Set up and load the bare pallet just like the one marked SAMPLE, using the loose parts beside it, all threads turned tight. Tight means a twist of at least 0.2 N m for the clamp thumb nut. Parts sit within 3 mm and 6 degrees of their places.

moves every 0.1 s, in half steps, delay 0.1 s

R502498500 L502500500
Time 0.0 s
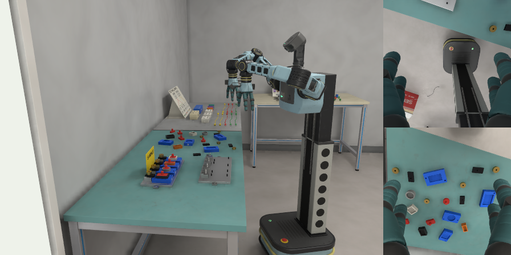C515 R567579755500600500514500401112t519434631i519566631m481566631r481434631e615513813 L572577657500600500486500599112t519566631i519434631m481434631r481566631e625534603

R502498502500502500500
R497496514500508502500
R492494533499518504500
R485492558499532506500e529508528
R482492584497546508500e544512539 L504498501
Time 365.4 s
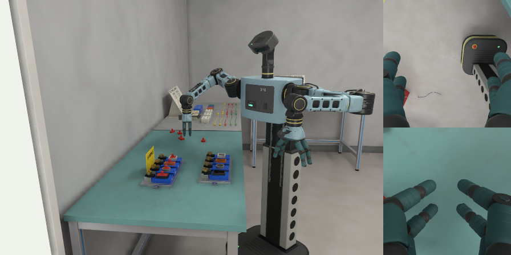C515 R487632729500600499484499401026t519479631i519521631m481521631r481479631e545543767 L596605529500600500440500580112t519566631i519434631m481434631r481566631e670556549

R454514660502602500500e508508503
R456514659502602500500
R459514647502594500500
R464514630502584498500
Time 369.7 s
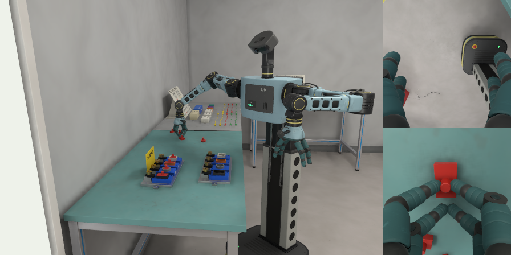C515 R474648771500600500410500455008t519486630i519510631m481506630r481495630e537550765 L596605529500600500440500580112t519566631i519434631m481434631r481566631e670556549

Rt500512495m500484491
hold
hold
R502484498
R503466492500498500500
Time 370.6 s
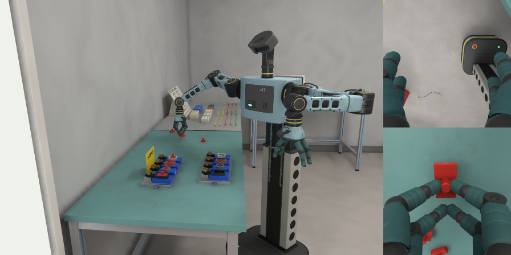C515 R475637766499600500412499453007t519487630i519510631m481506630r481495630e544544767 L596605529500600500440500580112t519566631i519434631m481434631r481566631e670556549

R543432357500478500500e534476502
R545458346500476498500e516488501
R546480340500476498500
R546492338498474498500
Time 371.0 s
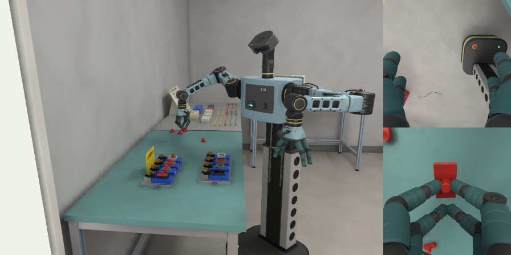C515 R481627747499600501417499444007t519487630i519510631m481506630r481495630e548541767 L596605529500600500440500580112t519566631i519434631m481434631r481566631e670556549

R549498336498474498500
R549500334498474500500
R549500334498474500500
R549500334498474500500
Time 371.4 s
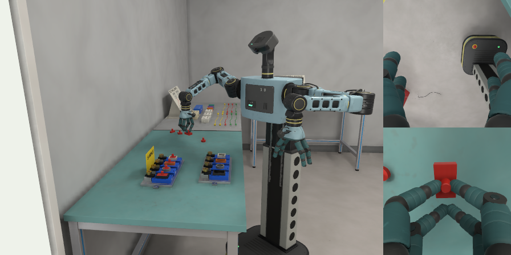C515 R489626718499600501427500432007t519487630i519510631m481506630r481495630e540543765 L596605529500600500440500580112t519566631i519434631m481434631r481566631e670556549

R549500334498476500500
R549500336498476500500
R548498338498476500500
R548498338496474499500
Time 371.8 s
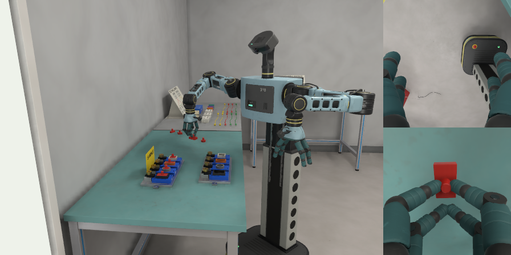C515 R496626691499600501437501423007t519487630i519510631m481506630r481495630e522553757 L596605529500600500440500580112t519566631i519434631m481434631r481566631e670556549

R548498338498474500500
R549498336498474500500e390582368
R547498336498476500500
R549498336498476502500
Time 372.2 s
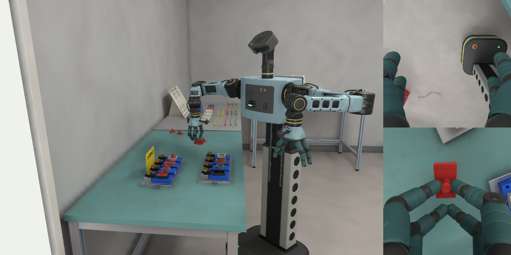C515 R503626669500600501447501415007t519487630i519510631m481506630r481495630e508564744 L596605529500600500440500580112t519566631i519434631m481434631r481566631e670556549

R548498338498474502500
R548498338498474502500
R548498338498474500500
R548498338498474500500e492522324
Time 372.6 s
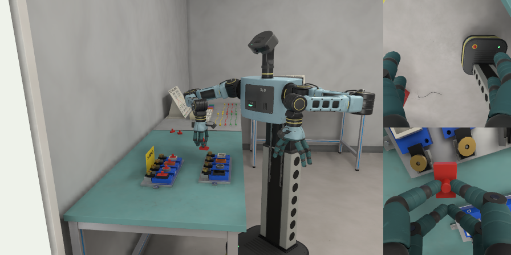C515 R511626639500600501460501408007t519487630i519510631m481506630r481495630e496575710 L596605529500600500440500580112t519566631i519434631m481434631r481566631e670556549

R548498338498474500500e507510328
R548498338498474502500
R547500342498476502500
R544504351496476501500
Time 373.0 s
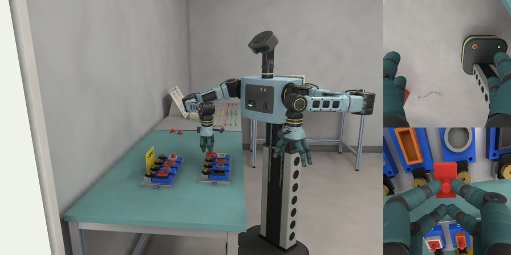C515 R519626612500600502474501404007t519487630i519510631m481506630r481495630e499576682 L596605528500600500440500580112t519566631i519434631m481434631r481566631e670556549

R537520375496480501500
R528538403496484501500
R518548438
R508546467496494499500
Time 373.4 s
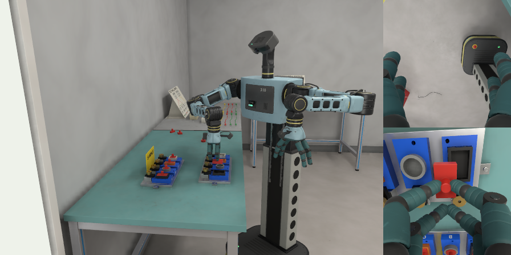C515 R525630592499600501484501401007t519487630i519510631m481506630r481495630e507577665 L597606528500600500440500580112t519566631i519434631m481434631r481566631e670556549

R500532488
hold
hold
hold
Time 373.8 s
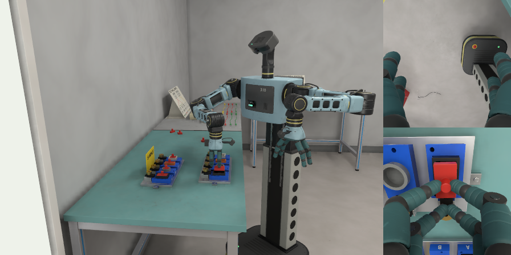C515 R525635589500600500486500401007t519487630i519510631m481506630r481495630e508579664 L596605529500600500440500580112t519566631i519434631m481434631r481566631e670556549

hold
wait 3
R499500506
hold
hold
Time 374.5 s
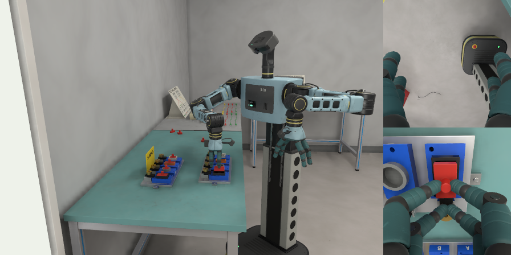C515 R525635589500600500486500401007t519487630i519510631m481506630r481495630e508579665 L596605528500600500440500580112t519566631i519434631m481434631r481566631e670556549

R501498504
R501498504t500511496i500480490
hold
hold
R500504502498502500500
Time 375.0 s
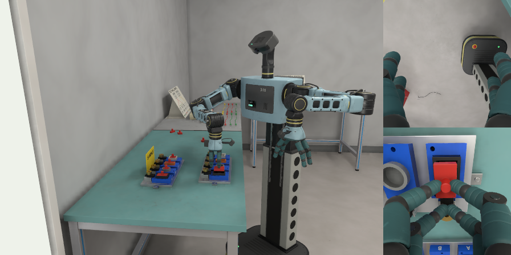C515 R525635590500600500486500401007t519487630i519510631m481506630r481495630e508579665 L596605528500600500440500580112t519566631i519434631m481434631r481566631e670556549

R498508502494502499500
R498508502
R498506502
R500508502
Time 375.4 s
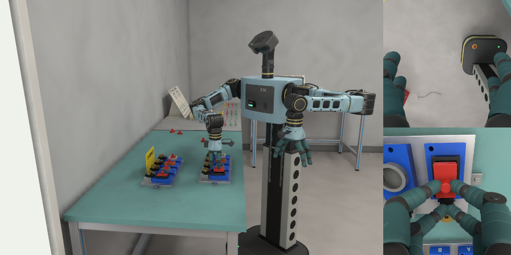C515 R525636590500600498485498401007t519486630i519510631m481506630r481495630e507580666 L596605528500600500440500580112t519566631i519434631m481434631r481566631e670556549

R499510504
R501512504
R501514504
R502516502
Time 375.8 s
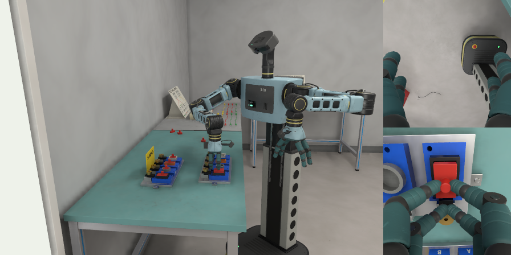C515 R525638590500600497485497401007t519486630i519510631m481506630r481495630e507580666 L596605528500600500440500580112t519566631i519434631m481434631r481566631e670556549

R502516502
hold
hold
hold
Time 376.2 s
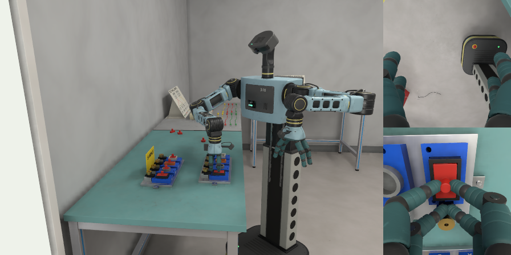C515 R525640590500600498485498401007t519486630i519510631m481506630r481495630e508581666 L596605528500600500440500580112t519566631i519434631m481434631r481566631e670556549

R499502504t500509497i500485493m500488494r500512494
Rt500503499i500495498m500496498r500504498
Rt500499500i500501500m500501500r500499500
Rt500497500i500503500m500503500r500497500
Rt500495500i500505500m500505500r500495500
R500500502t500493500i500507499m500509500r500490500
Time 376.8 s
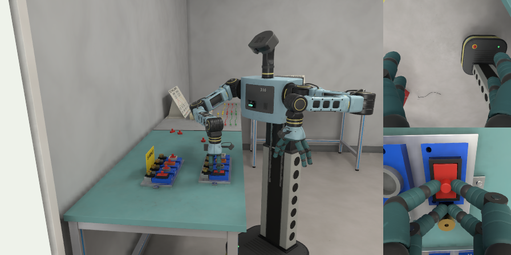C515 R525640590500600497485498401012t519484630i519513631m481508630r481493630e508582666 L596605528500600500440500580112t519566631i519434631m481434631r481566631e670556549

Rt500496501i500506500m500509501r500490501
Rm500507501
Rt500500501m500504501
Rt500502500r500498500
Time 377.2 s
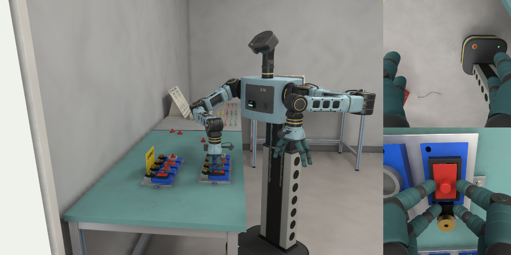C515 R525640590500600497485498401023t519479631i519518631m481516631r481484631e508582666 L596605528500600500440500580112t519566631i519434631m481434631r481566631e670556549

hold
Rm500501500r500499500
hold
Rt500502500
hold
R502496502
R501486504t500502499
R498470510t500500499i500502500m500502500r500497500
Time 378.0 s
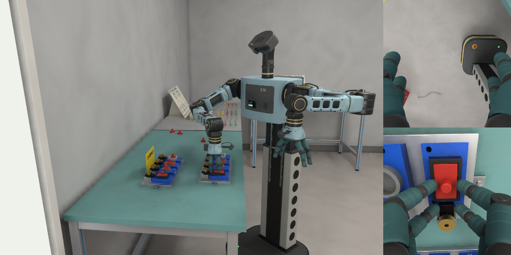C515 R525640590500600497485498401022t519481631i519519631m481519631r481482631e508581666 L596605528500600500440500580112t519566631i519434631m481434631r481566631e670556549

R495452530t500499499e478478520
R490440553500502500500t500498500m500502500e466474542
R484448589
R476464618500504498500
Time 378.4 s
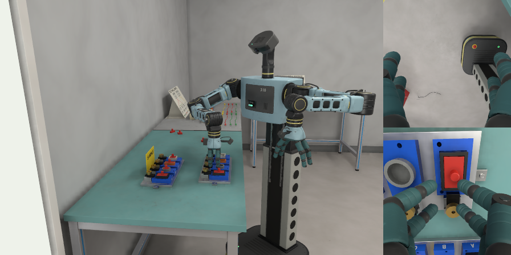C515 R524633594500600497485497401024t519480631i519521631m481520631r481479631e505579669 L596606528500600500440500580112t519566631i519434631m481434631r481566631e670556549

R474486631502504498500t500499500
R474500629502504498500
R481510604502504498500
R486514575
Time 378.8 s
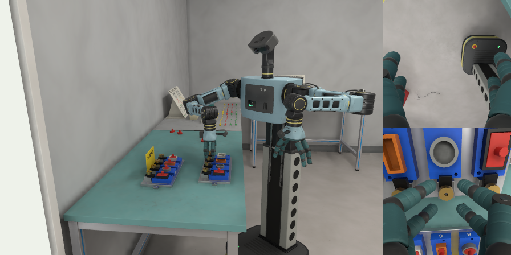C515 R519631615500600496482496402025t519479631i519521631m481521631r481479631e497578691 L596605529500600500440500580112t519566631i519434631m481434631r481566631e670556549

R492512543
hold
hold
hold
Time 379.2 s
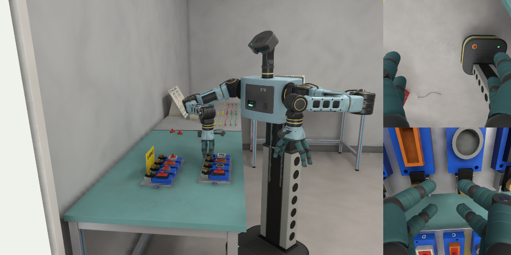C515 R518632620501600497482497402026t519479631i519521631m481521631r481479631e497579696 L596605528500600500440500580112t519566631i519434631m481434631r481566631e670556549

R501500504
hold
B499500500
B491499500
B476496500
B462494500
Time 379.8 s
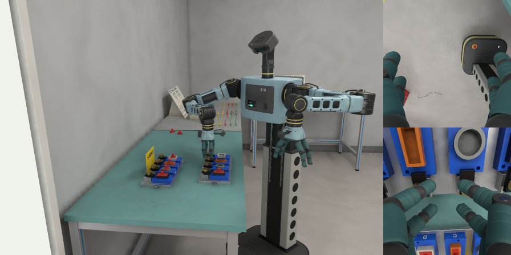C515 R519633622501600498482498402026t519479631i519521631m481521631r481479631e500579699 L597606529501600501440500580112t519566631i519434631m481434631r481566631e674556553

B454493500
B454493500
B462494501
B476496501
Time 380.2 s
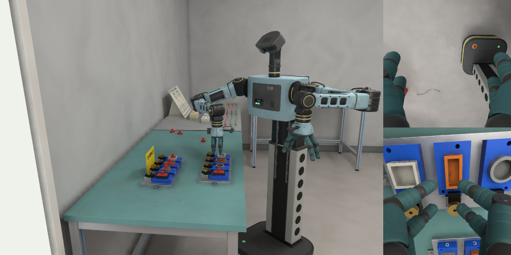C515 R535631638500600497482497402026t519479631i519521631m481521631r481479631e513579713 L613605546500600500440500580112t519566631i519434631m481434631r481566631e687556566

hold
hold
hold
hold
